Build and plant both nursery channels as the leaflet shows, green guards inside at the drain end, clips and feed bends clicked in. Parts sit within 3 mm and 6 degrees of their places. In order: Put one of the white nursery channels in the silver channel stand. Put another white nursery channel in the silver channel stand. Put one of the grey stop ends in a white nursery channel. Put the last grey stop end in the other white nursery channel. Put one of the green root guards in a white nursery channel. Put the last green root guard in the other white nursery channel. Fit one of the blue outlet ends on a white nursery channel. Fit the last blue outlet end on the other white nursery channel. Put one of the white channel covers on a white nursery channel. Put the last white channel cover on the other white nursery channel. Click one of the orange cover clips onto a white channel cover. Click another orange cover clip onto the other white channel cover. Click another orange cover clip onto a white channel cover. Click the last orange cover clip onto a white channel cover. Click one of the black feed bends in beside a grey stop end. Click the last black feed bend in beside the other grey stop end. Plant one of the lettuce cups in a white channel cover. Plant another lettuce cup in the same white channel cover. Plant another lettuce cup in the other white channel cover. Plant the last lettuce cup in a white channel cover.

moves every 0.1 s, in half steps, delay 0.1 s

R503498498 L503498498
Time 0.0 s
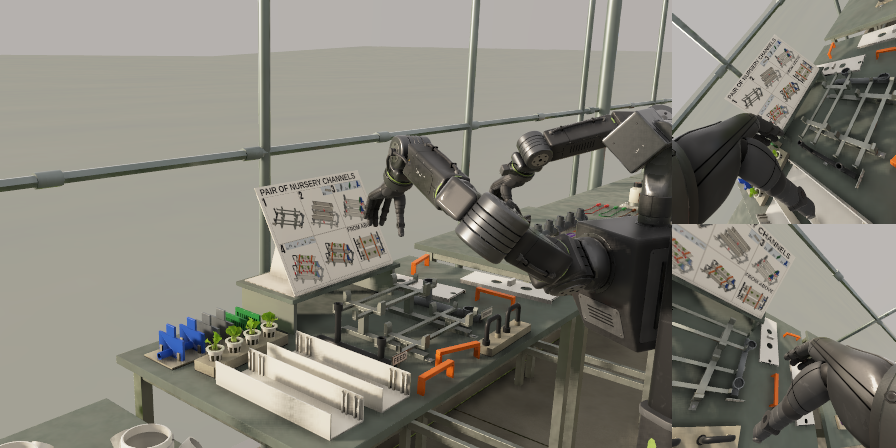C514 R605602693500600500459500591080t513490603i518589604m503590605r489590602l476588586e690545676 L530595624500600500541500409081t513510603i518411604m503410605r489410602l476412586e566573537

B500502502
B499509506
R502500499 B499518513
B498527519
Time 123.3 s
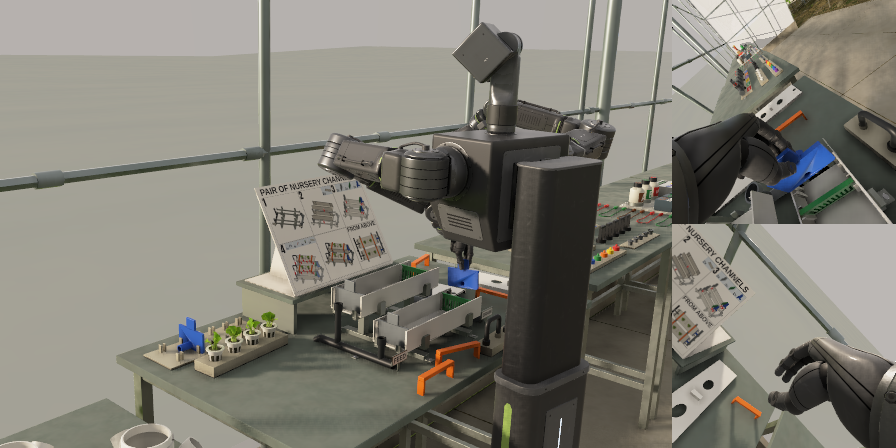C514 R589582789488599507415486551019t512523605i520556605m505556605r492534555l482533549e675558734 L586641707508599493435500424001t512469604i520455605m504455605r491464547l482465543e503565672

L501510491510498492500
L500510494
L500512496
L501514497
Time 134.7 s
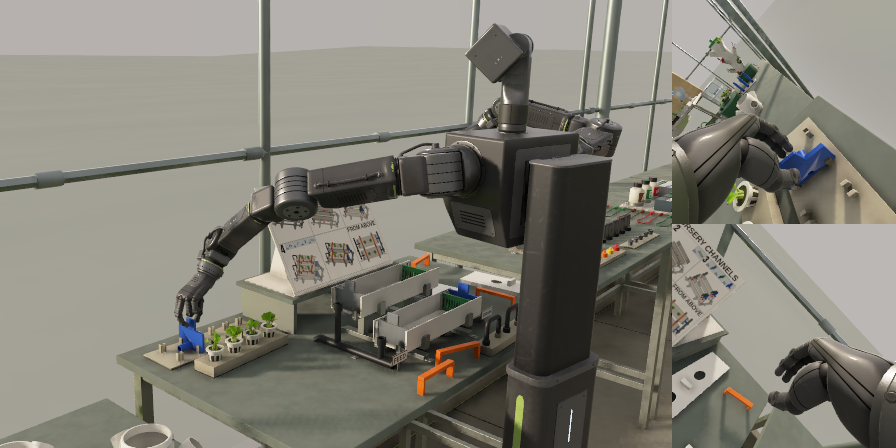C514 R596582798488599507415486551019t512523605i520556605m505556605r492534555l482533549e683558744 L414664652500600499566500575022t512478604i520444605m505443606r492466555l482467550e479579628

L501510497
hold
hold
hold
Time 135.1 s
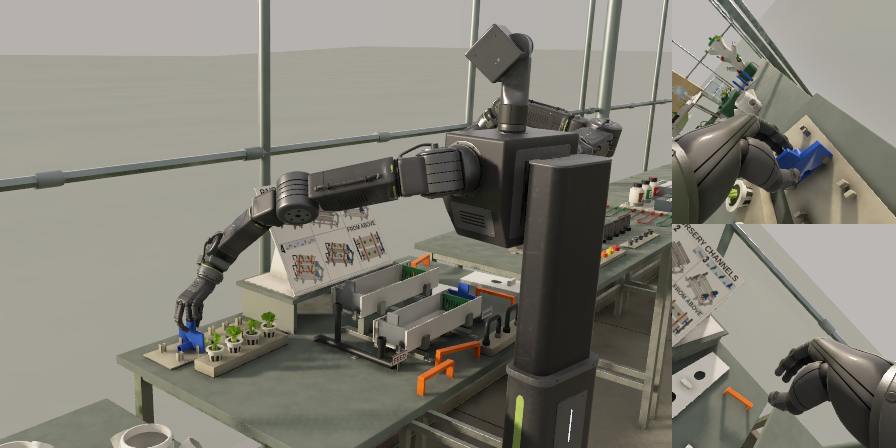C514 R597582798488599507415486551019t512523605i520556605m505556605r492534555l482533549e683558744 L414666652500600500565500576022t512478604i520444605m505443606r492466555l482467550e480582629

Lt500497500i500503500m500504500
Lt500495500i500505500m500506500
Lt500495500i500506500m500506500
Lt500496500i500506500m500506500
Lt500496500i500506500m500506500
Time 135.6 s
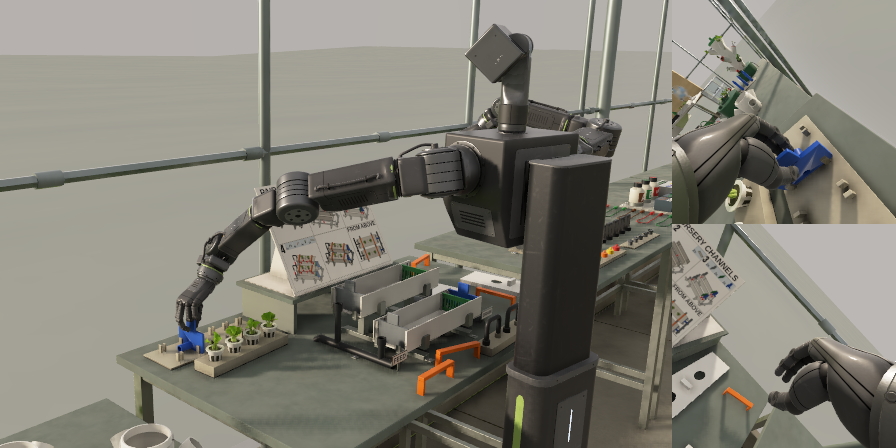C514 R596582798488599507415486551019t512523605i520556605m505556605r492534555l482533549e683558744 L413666652500600500565500576013t513474604i520448606m505449606r492466555l482467550e480582629

Lt500496500i500506500m500506500
Lt500496500i500506499m500506499
Lt500499500i500503500m500502499
Lt501493498i499503499m499503498
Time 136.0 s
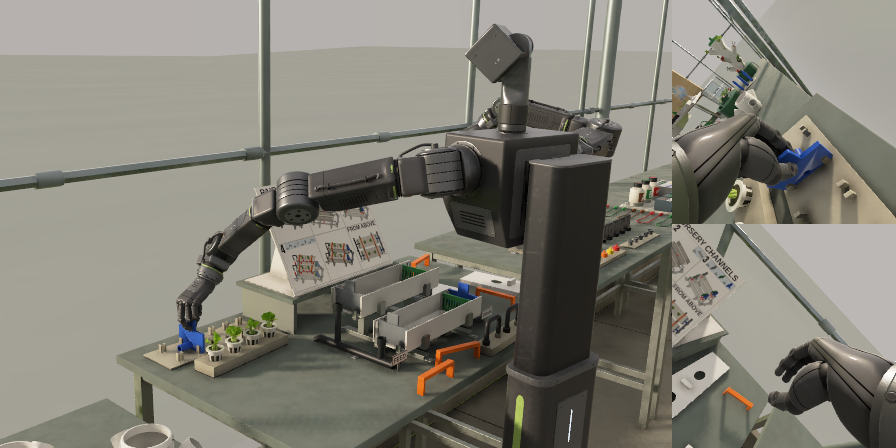C514 R596582798488599507415486551019t512523605i520556605m505556605r492534555l482533549e683558744 L413666652500600500565500576004t513471605i520455606m506455606r492466555l482467550e480582629

Lt501487495i499505498m499505497r500500498l500500498
Lt502484494i498507497m499507496l501500498
Lr500500498
Li498508497m500508496r500500498l501499498
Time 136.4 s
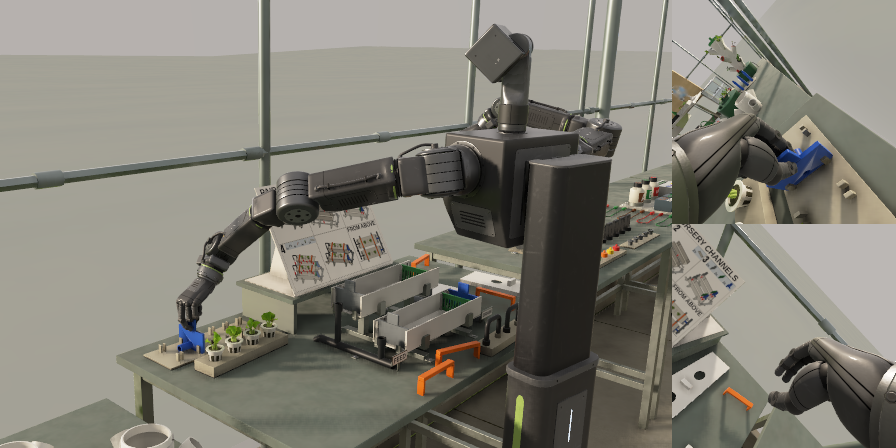C514 R596582798488599507415486551019t512523605i520556605m505556605r492534555l482533549e683558744 L413666652500600500565500576001t513469604i520455606m505455605r492466554l482467548e480582629

Lr500500498
Lr500500498l500500498
hold
Lr500500498l500500498
L504488499
L504470499
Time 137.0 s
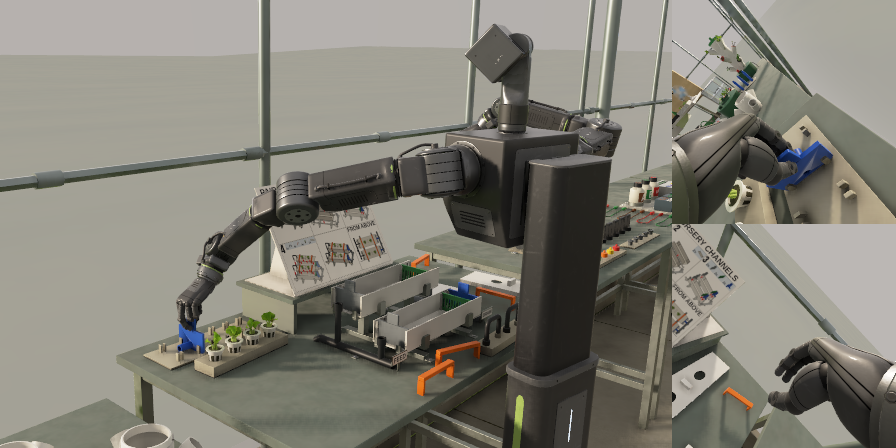C514 R596582798488599507415486551019t512523605i520556605m505556605r492534555l482533549e683558744 L413666652500600500565500576001t513469604i520456606m506455605r492466550l482467545e480582629

L504446499500502500500r500499498l500499498
L504424499
L511402500500508500500
L523382504500516500500e489418435
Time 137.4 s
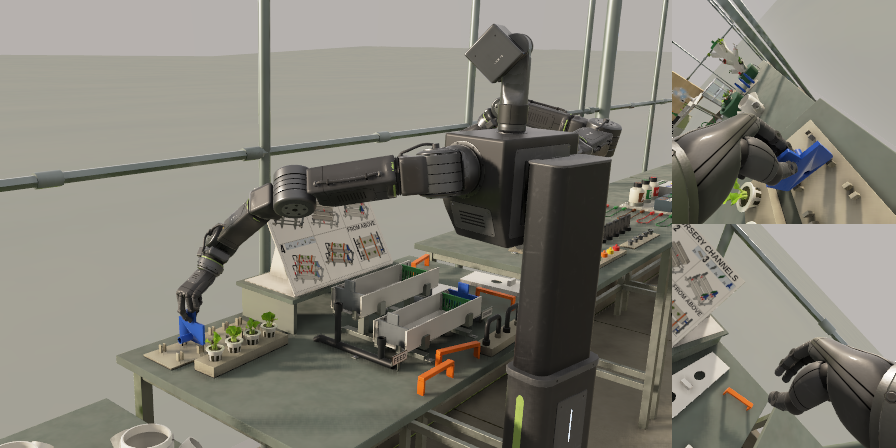C514 R596582798488599507415486551019t512523605i520556605m505556605r492534555l482533549e683558744 L414657652499600500566501575001t513469604i520456606m506456605r492465548l482466543e477573623

L545386510499528498500r500499499l500499500
L574408518499536498500
L598440525499548498500
L619462532499560498500
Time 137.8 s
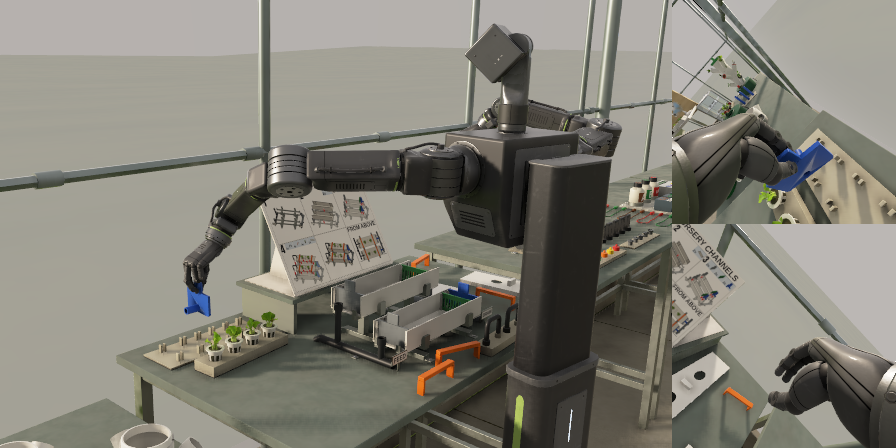C514 R596582798488599507415486551019t512523605i520556605m505556605r492534555l482533549e683558744 L420641654499600499575501566001t513469604i520456606m506456605r492465547l482465543e477563613

L626476535497570497500
L628480539497574497500e511486448
L626482540497576497500
L625482542499576496500
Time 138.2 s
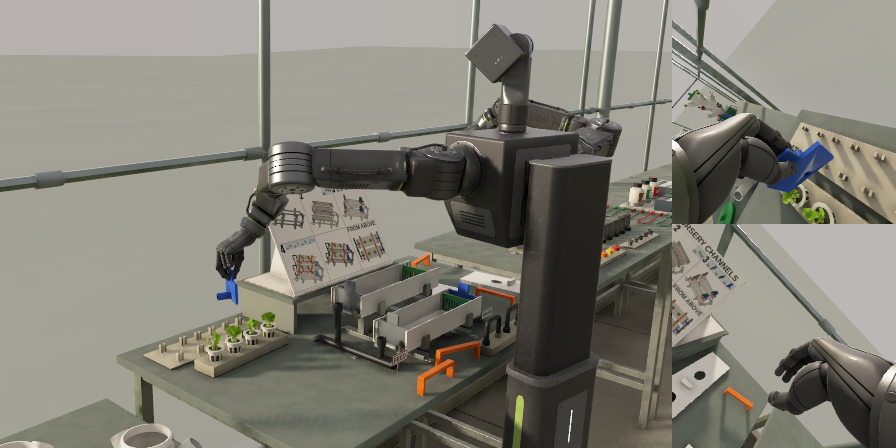C514 R596582798488599507415486551019t512523605i520556605m505556605r492534555l482533549e683558744 L440636659499600498594501534001t513469604i520456606m506456605r492464547l482465543e479560601

L625484542499578496500
L624484545497578499500
L622484546497578499500e502494495
L621484548497576499500
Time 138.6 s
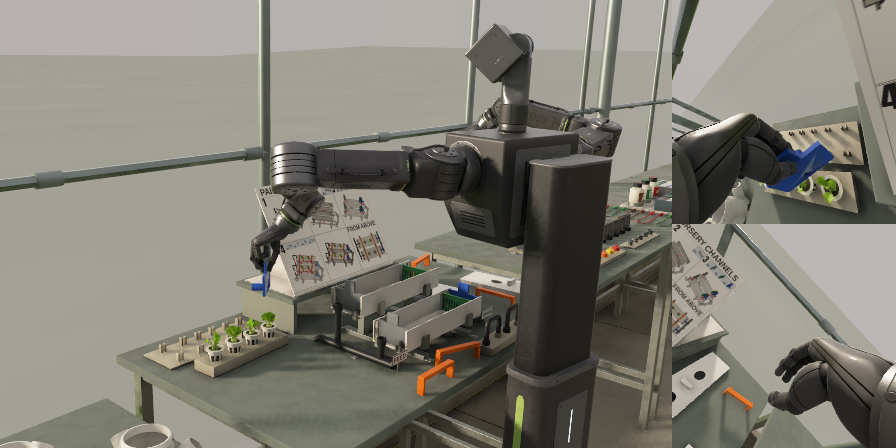C514 R596582798488599507415486551019t512523605i520556605m505556605r492534555l482533549e683558744 L460633667499600497600501491001t513469604i520456606m506456605r492464547l482465543e480560595

L622484550497576499500
L620484551497578499500e495502519
L619482554497578499500
L619482554497578499500
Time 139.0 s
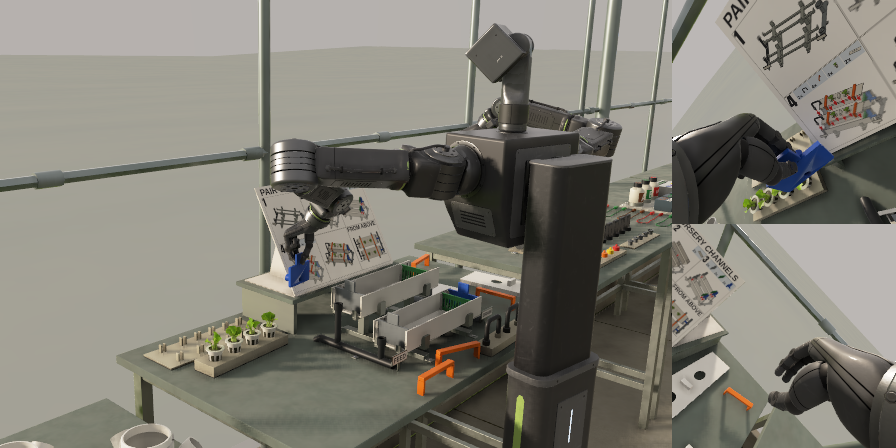C514 R596582798488599507415486551019t512523605i520556605m505556605r492534555l482533549e683558744 L480630675497600496586501449001t513469604i520456606m506456605r492464547l482465543e480559597

L618482556498578501500
L618484558498578501500
L615484561498578501500e491496573
L615484561500578500500e493488578
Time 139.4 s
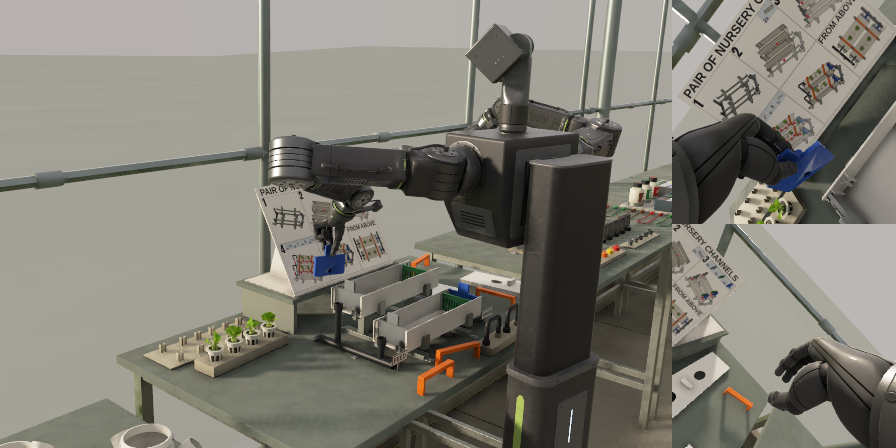C514 R596582798488599507415486551019t512523605i520556605m505556605r492534555l482533549e683558744 L499627685494600496555500417001t513469604i520456606m506456605r492464547l482465543e478558605

L614484564500578500500
L612484565500578500500
L611484567500578500500
L611482567500578500500e517466607
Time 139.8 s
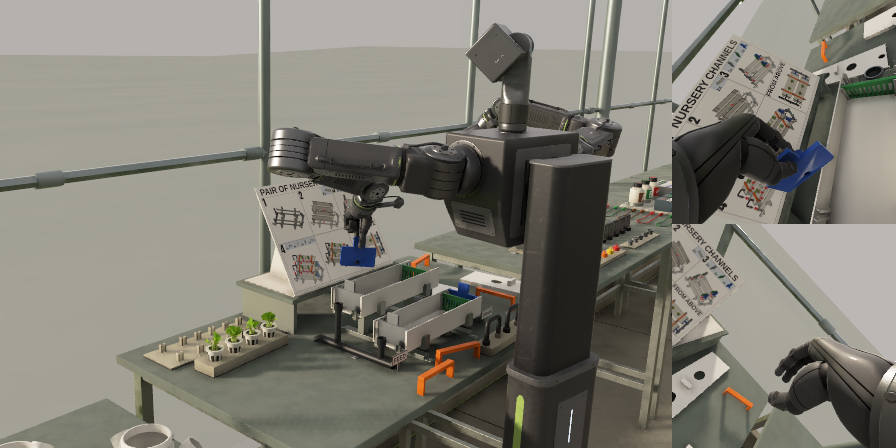C514 R596582798488599507415486551019t512523605i520556605m505556605r492534555l482533549e683558744 L518624696492600499514500401001t513469604i520456606m506456605r492464547l482465543e477555619

L611482572500578500500e527460614
L614482575501576502500e539454622
L617480582503572501500
L621480587502566499500
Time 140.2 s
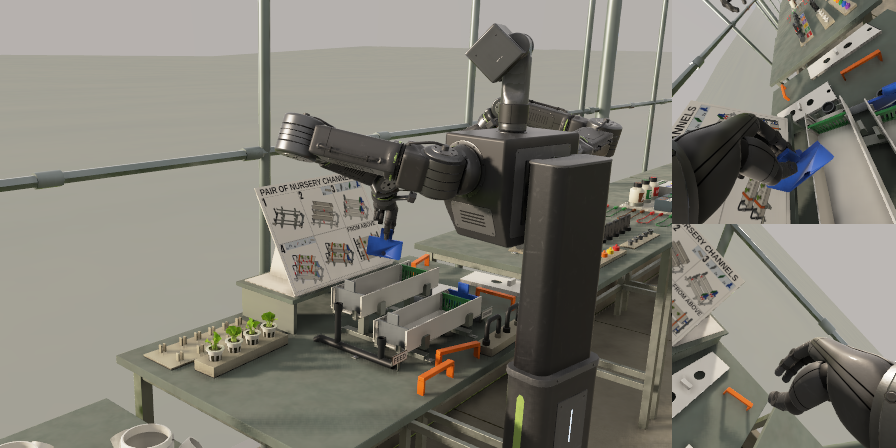C514 R597582798488599507415486551019t512523605i520556605m505556605r492534555l482533549e683558744 L537621708491600502470499405001t513469604i520456606m506456605r492464547l482465543e481548638

L616486585502554499500
L602502575502540499500e570488610
L580522558502524499500
L552546537502514499500
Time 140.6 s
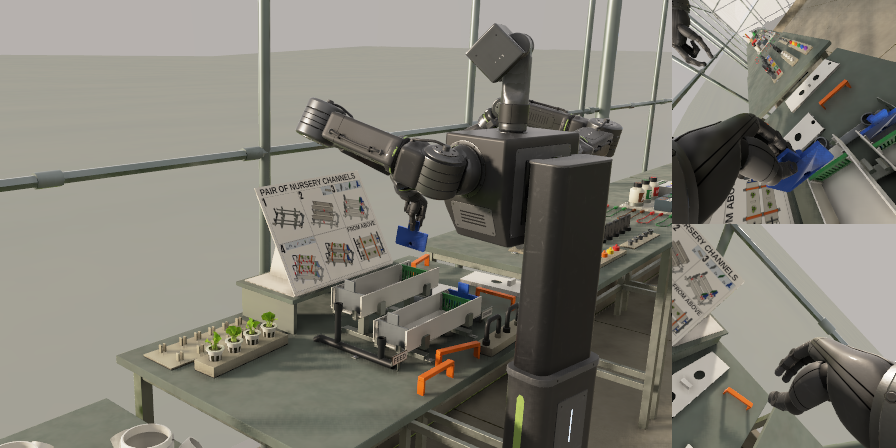C514 R597583798488599507415486551019t512523605i520556605m505556605r492534555l482533549e683558744 L556619722491599505440498420001t513469604i520456606m506456605r492464547l482465543e492543659

L526554517
L510546504
L504530499
hold
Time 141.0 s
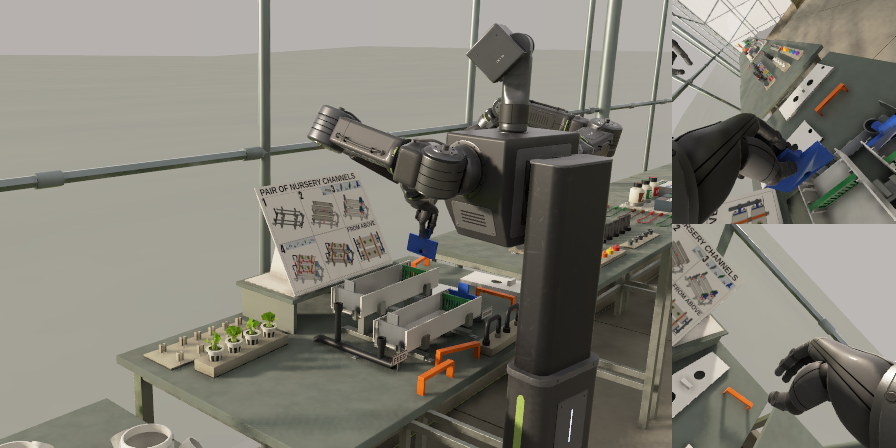C514 R597582798488599507415486551019t512523605i520556605m505556605r492534555l482533549e683558744 L562627727491599506435499424001t513469604i520456606m506456605r492464547l482465543e497549667

hold
hold
hold
hold
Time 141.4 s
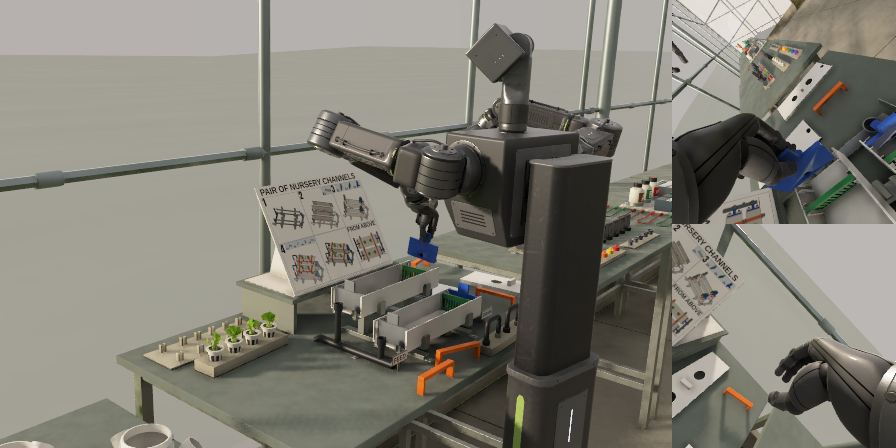C514 R597582798488599507415486551019t512523605i520556605m505556605r492534555l482533549e683558744 L563629727492599506435499424001t513469604i520456606m506456605r492464547l482465543e497551667

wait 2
L499500498
L499500496t501485494m498507497r499499500
hold
L499498496
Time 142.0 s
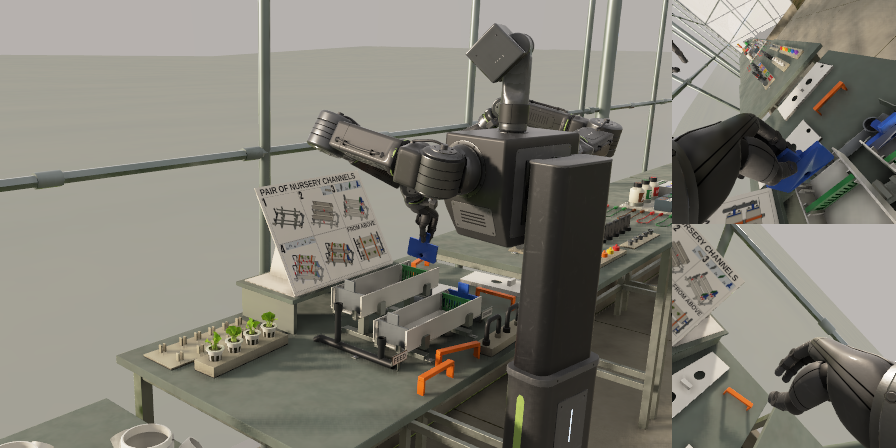C514 R597582798488599507415486551019t512523605i520556605m505556605r492534555l482533549e683558744 L562629727492599506435499424001t513469604i520455606m505455606r491464547l482465543e497551667

hold
hold
hold
L500504496509502494500
L499508496517504489500
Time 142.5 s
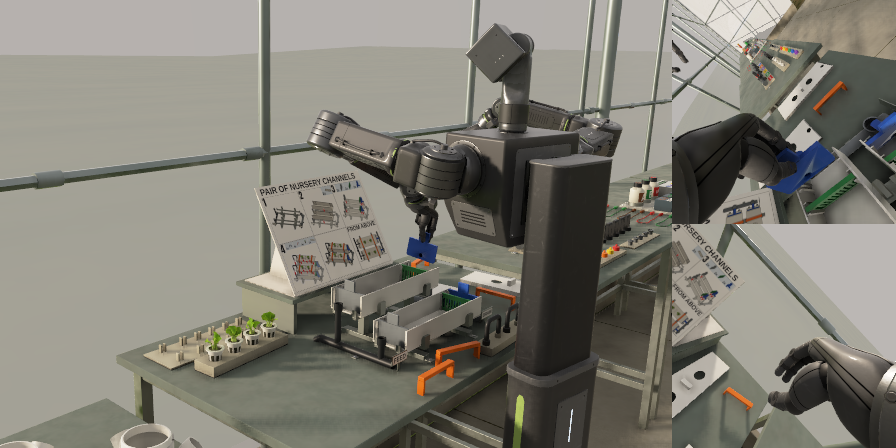C514 R597582798488599507415486551019t512523605i520556605m505556605r492534555l482533549e683558744 L562629727492599507435500424001t512469604i520455606m504455606r491464547l482465543e496552667

L499512496514504488500
L499512496510502492500
L499512498
L501514497
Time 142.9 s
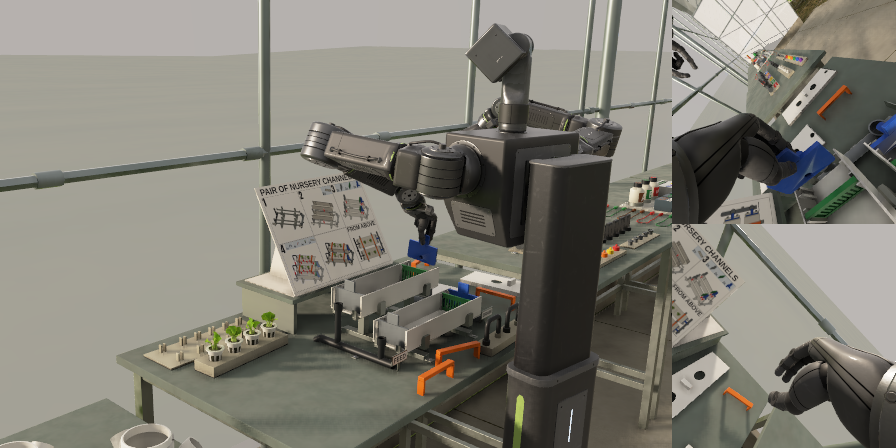C514 R596582798488599507415486551019t512523605i520556605m505556605r492534555l482533549e683558744 L562631727498599513434509425001t512469604i520455606m504455606r491464547l482465543e493557664

L501514497
L500512496
L501510493
L503508492
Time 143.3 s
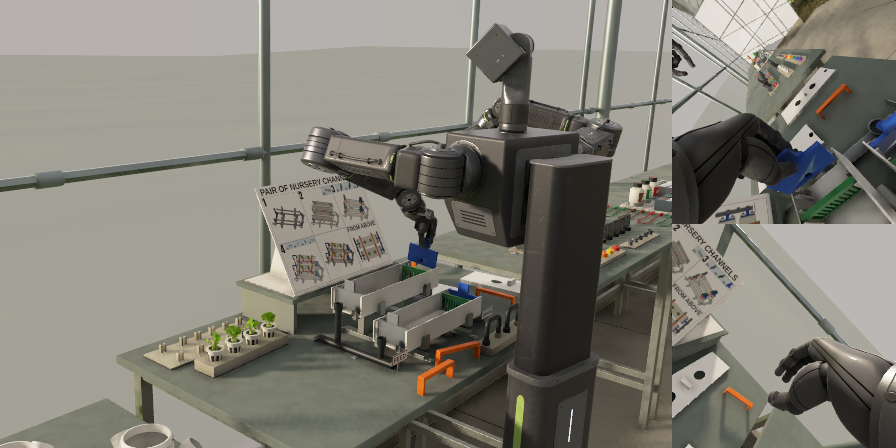C514 R597583798488599507415486551019t512523605i520556605m505556605r492534555l482533549e683558744 L562633728498599514434509425001t512469604i520455606m504455606r491464547l482465543e493560664

L502510495497500497500
L499510498493500492500
L498508501
hold
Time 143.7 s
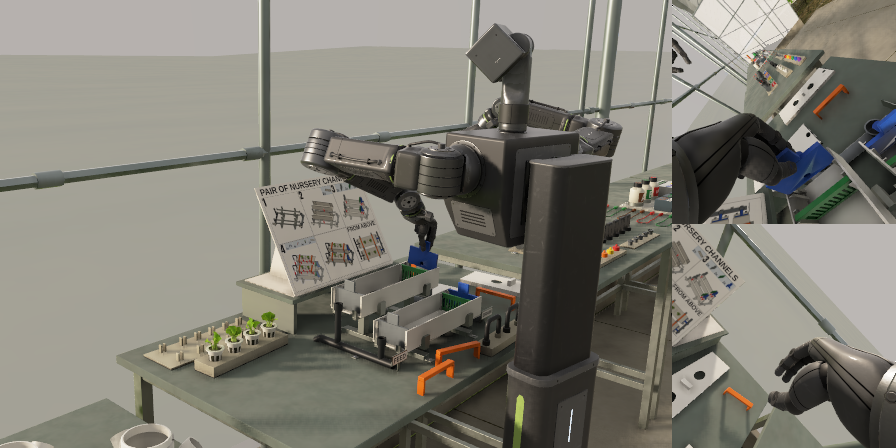C514 R597582798488599507415486551019t512523605i520556605m505556605r492534555l482533549e683558744 L563635727500599511434509425001t512469604i520455606m504455606r491464547l482465543e493561664

hold
Lt501486495i498509496
hold
hold
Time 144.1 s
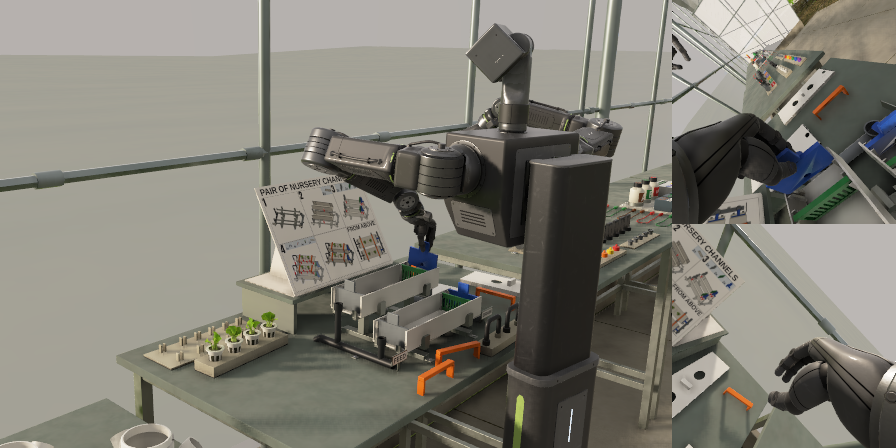C514 R597582798488599507415486551019t512523605i520556605m505556605r492534555l482533549e683558744 L563636727501599510435509425001t512469604i520456606m504455606r491464547l482465543e493561665

L497508499497500493500
L494518500493500488500
L492530501493500488500
L494536500
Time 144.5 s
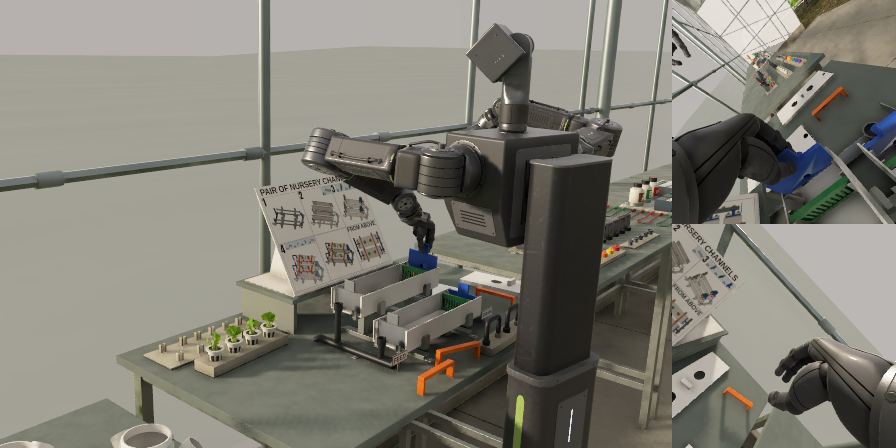C514 R597582798488599507415486551019t512523605i520556605m505556605r492534555l482533549e683558744 L562637728505600508435510425001t512469604i520456605m504455606r491464547l482465543e493561665

L497542499
L499542498
L501530497
hold
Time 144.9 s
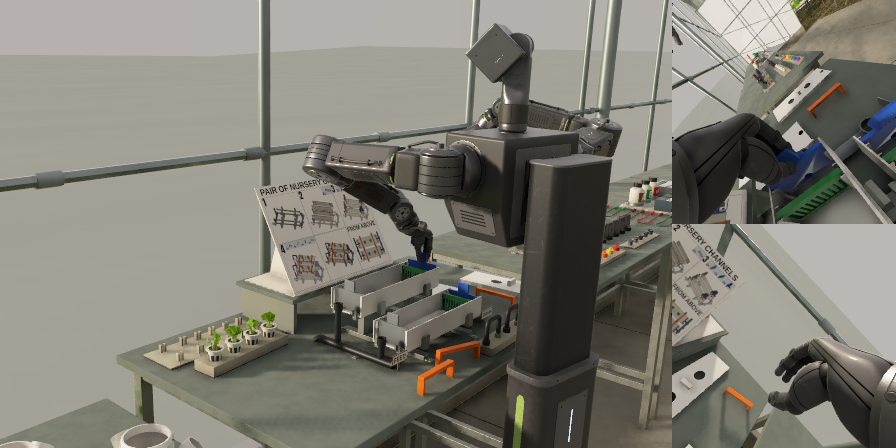C514 R597582798488599507415486551019t512523605i520556605m505556605r492534555l482533549e683558744 L562644728507600507435510425001t512469604i520456605m504455606r491464547l482465543e494565665

L501504497
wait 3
Lt500493498i499504499m500503499
L501498497t501500500i500501500m500501500
Lt500501500i500499500m500499500
Lt500501500i500498500m500498500
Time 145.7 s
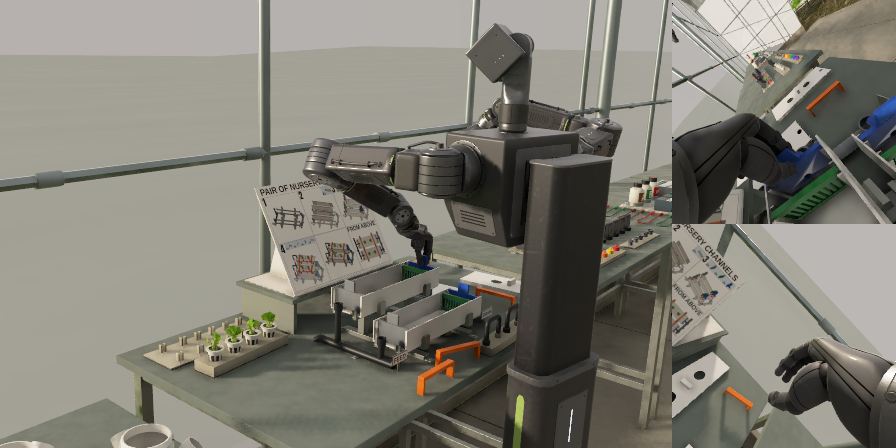C514 R597582798488599507415486551019t512523605i520556605m505556605r492534555l482533549e683558744 L562646728507599507435510425002t512470604i520455606m504455606r491464547l482465543e494567666

Lt500501500i500498500m500497500
Lt500502500i500497500m500497500
Lt500508499i500491499m500491499r500502502l500502502
Lt500507500r500501502l500501502
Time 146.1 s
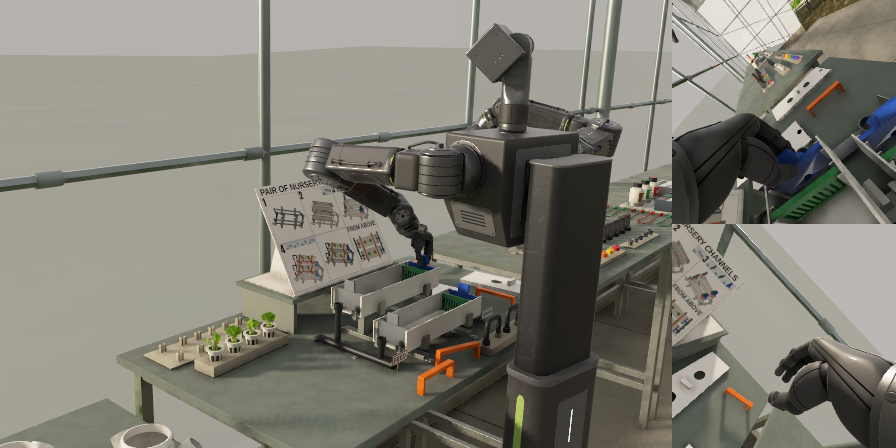C514 R597582798488599507415486551019t512523605i520556605m505556605r492534555l482533549e683558744 L562645728507600507435510425007t512472605i520453606m504452606r491464547l482465543e494567666

Lt500503500m501494500r500502505l501502504
Lm501498500r500500504l501500503
Lr500500503l500500502
Lr500500502l500500501
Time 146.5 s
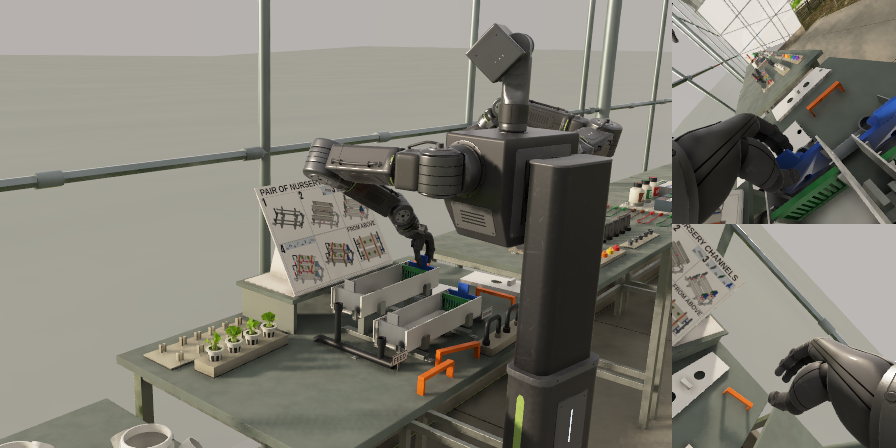C514 R597582798488599507415486551019t512523605i520556605m505556605r492534555l482533549e683558744 L562646728507599507435510425021t512478604i520445605m505444605r491466552l482467547e494567666

Ll500500501
Lr500500502l500500501
L500484496l500500501e501478504
L500458496
L500432496l501500501
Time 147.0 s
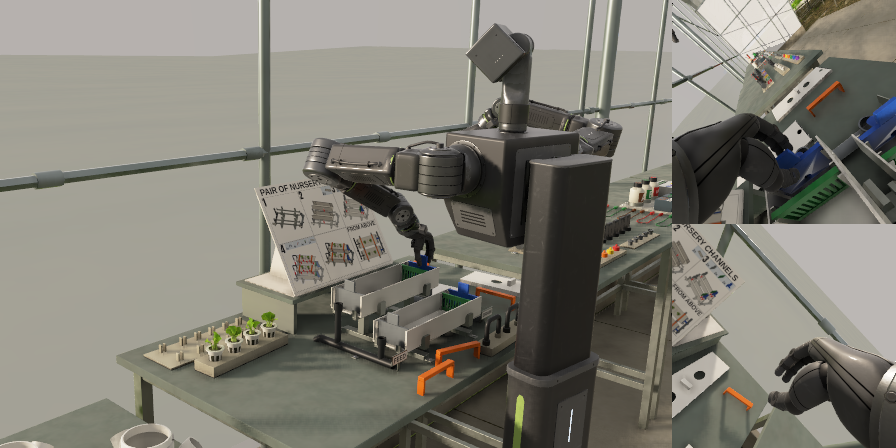C514 R597582798488599507415486551019t512523605i520556605m505556605r492534555l482533549e683558744 L562645728507599507435510425020t512477604i520445605m505444605r491466554l481466549e494567666

L501416497r500501501
L500420496
L500436496l500501501
L500460496
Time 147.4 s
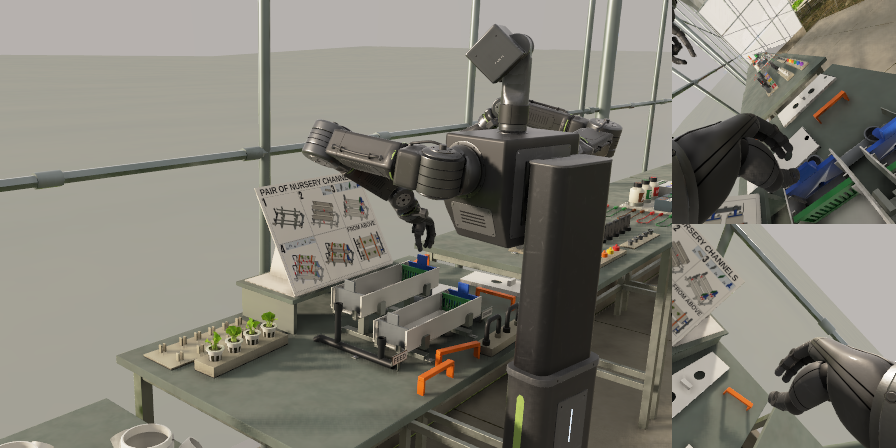C514 R597582798488599507415486551019t512523605i520556605m505556605r492534555l482533549e683558744 L562632728507599507435510425020t512477604i520445605m505444605r491466556l482467550e494552665

hold
hold
hold
hold
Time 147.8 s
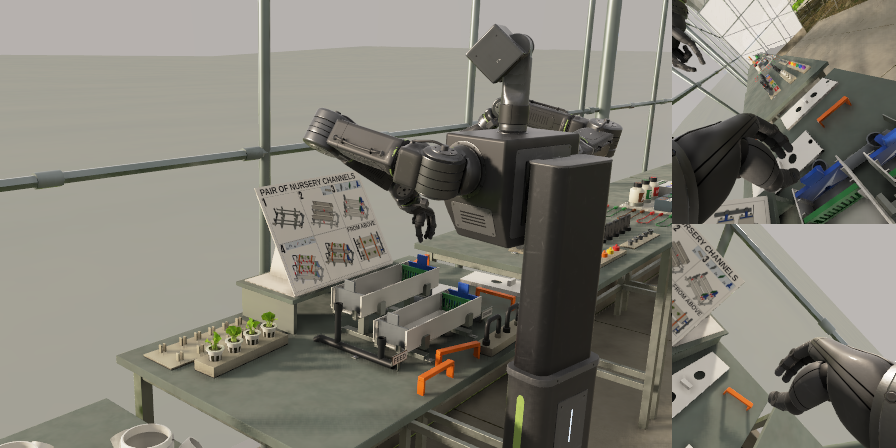C514 R597582798488599507415486551019t512523605i520556605m505556605r492534555l482533549e683558744 L562628728507599507435510425020t512477604i520445605m505444605r491467556l482467550e495550665

B499498500
B498492500
B495483500
B493474500
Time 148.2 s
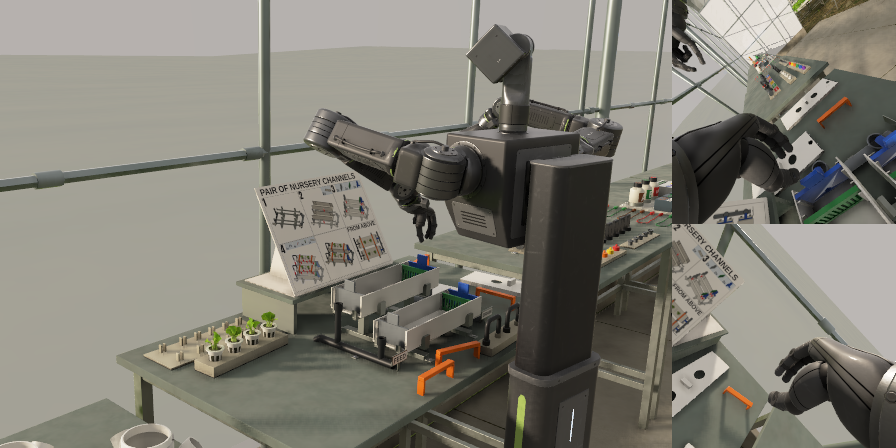C514 R598582799488599507415486551019t512523605i520556605m505556605r492534555l482533549e684558744 L563628729508599507435510425020t512477604i520445605m505444605r491467556l482467550e496550665

L509498501500500500500 B490465500
B488458500
B486451500
B485447500
